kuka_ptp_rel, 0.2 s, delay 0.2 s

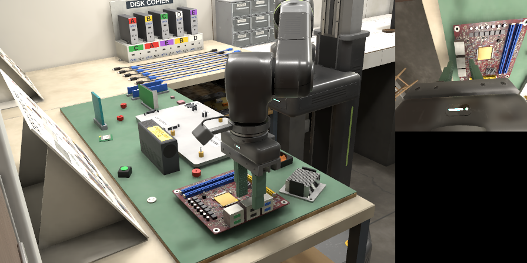R joints -48 71 37 0 72 48, 593 488 71, 0 0 -100, 0 -100 0, 38. Torso joints 483. Base. Camera 966 997 483, -43 -80 -41, -87 50 -6

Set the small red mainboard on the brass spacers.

PTP_REL {A1 0.02, A2 0.66, A3 0.06, A4 0.00, A5 -0.72, A6 -0.02}
